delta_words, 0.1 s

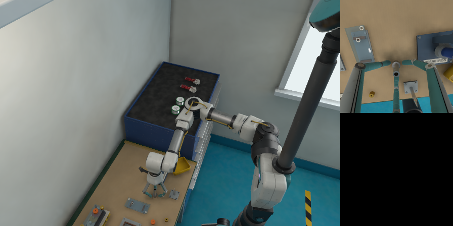R -30 1316 751, 1 100 0, 85 -1 53, 40, tips 0 -26 199, 23 13 199, -23 13 199. Camera 1340, 3 69 73, 100 -4 0

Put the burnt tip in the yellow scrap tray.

R left 1 up 41 away 1 tipleft 1 close 1t500500500i500499500m500500500
